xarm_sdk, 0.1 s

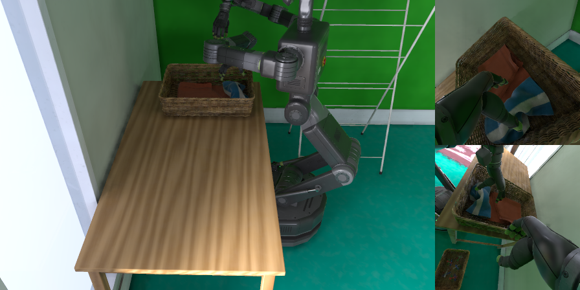R 515 -294 242, 0 -8 -100, -3 100 -8, 55, tips 15 12 125, 21 82 126, 4 82 126, -13 82 122, -27 84 109. L 378 -92 128, -13 -9 -99, -92 -36 16, 96, tips 15 11 123, 21 -101 126, 4 -105 125, -13 -106 122, -27 -102 104. Base. Camera -276 1598 1080, 32 -72 -62, -92 -40 0
right.set_servo_cartesian([515.3, -294.5, 241.7, -175.2, -0.3, -178.3])
right.set_gripper_position(488)
right.move_thumb(15.0, 11.9, 124.5)
right.move_index(21.0, 81.8, 125.5)
right.move_middle(3.6, 82.1, 125.5)
right.move_ring(-12.5, 82.5, 121.5)
right.move_little(-27.2, 84.4, 108.9)
left.set_servo_cartesian([377.6, -92.2, 128.1, 171.1, -2.1, -68.4])
left.set_gripper_position(850)
left.move_thumb(14.9, 11.1, 123.4)
left.move_index(20.9, -100.6, 125.8)
left.move_middle(3.7, -105.4, 125.2)
left.move_ring(-13.0, -105.8, 121.8)
left.move_little(-27.3, -101.9, 103.6)
base.move(0.0, 0.0, 0.0)

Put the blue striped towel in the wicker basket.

right.set_servo_cartesian([515.5, -294.2, 241.7, -175.1, -0.3, -178.3])
right.set_gripper_position(491)
right.move_thumb(15.1, 12.5, 124.5)
right.move_index(21.0, 82.0, 125.6)
right.move_middle(3.6, 82.3, 125.6)
right.move_ring(-12.5, 82.9, 121.6)
right.move_little(-27.2, 84.5, 108.9)
left.set_servo_cartesian([379.2, -96.3, 125.0, 172.0, -2.5, -68.5])
left.move_thumb(15.0, 11.0, 123.4)
left.move_index(21.1, -104.5, 125.0)
left.move_middle(3.7, -104.8, 125.2)
left.move_ring(-12.9, -105.7, 121.9)
left.move_little(-27.6, -103.2, 103.0)
base.move(0.0, -0.1, 0.0)
